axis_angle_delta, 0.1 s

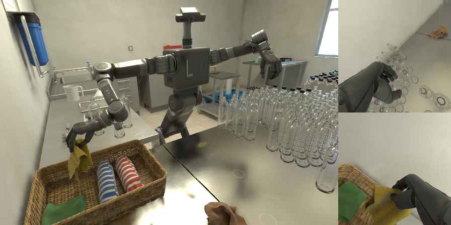R 220 -777 213, -11 -52 -85, -4 -85 52, 0, tips 17 48 121, 23 60 126, 4 56 125, -13 52 122, -28 54 109. L 441 180 394, 0 0 -100, -96 27 0, 31, tips 15 -24 125, 21 -70 126, 4 -70 126, -13 -71 121, -28 -73 109. Base. Camera 946 -805 604, -77 51 -38, 57 82 -4

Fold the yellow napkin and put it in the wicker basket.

right position: 1.0 1.1 3.7; rotation: -0.03 -0.21 0.98 2.6; thumb: 0.2 2.0 -1.0; index: -0.3 -2.0 -0.8; middle: 0.0 -0.6 -0.3; ring: 0.0 0.0 0.0; little: 0.0 0.0 0.0
left position: 0.0 0.0 0.0; gripper: 3.2; thumb: 0.0 0.0 0.0; middle: 0.0 0.0 0.0; ring: 0.0 0.0 0.0; little: 0.0 0.0 0.0
base: 0.0 0.0 0.0
